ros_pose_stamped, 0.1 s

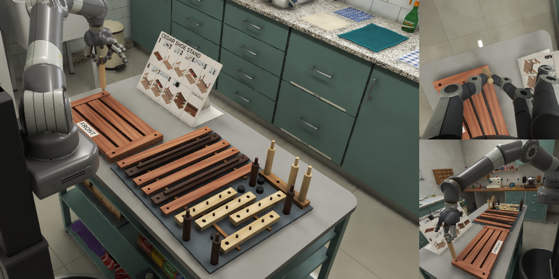R 583 618 210, 20 25 -95, 93 -34 11, 5, tips 0 -15 175, 30 108 170, 0 13 178, -30 96 176. Base. Camera -329 -988 1131, 57 57 -59, 74 -67 8
pose: {position: {x: 0.5825, y: 0.6185, z: 0.2101}, orientation: {x: -0.805, y: -0.571, z: -0.155, w: 0.044}}
gripper: {position: 0.0051}
thumb: {thumb_x: 0.0000, thumb_y: -0.0153, thumb_z: 0.1751}
index: {index_x: 0.0303, index_y: 0.1081, index_z: 0.1702}
middle: {middle_x: 0.0000, middle_y: 0.0131, middle_z: 0.1776}
ring: {ring_x: -0.0303, ring_y: 0.0958, ring_z: 0.1760}
base: {forward: 0.0000, left: 0.0000, turn_left: 0.000}

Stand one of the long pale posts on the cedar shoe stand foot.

pose: {position: {x: 0.5830, y: 0.6174, z: 0.2068}, orientation: {x: -0.805, y: -0.571, z: -0.155, w: 0.044}}
gripper: {position: 0.0000}
thumb: {thumb_x: 0.0000, thumb_y: 0.0055, thumb_z: 0.1649}
index: {index_x: 0.0303, index_y: 0.1080, index_z: 0.1705}
middle: {middle_x: 0.0000, middle_y: -0.0203, middle_z: 0.1592}
ring: {ring_x: -0.0303, ring_y: 0.0954, ring_z: 0.1761}
base: {forward: 0.0001, left: 0.0000, turn_left: 0.000}
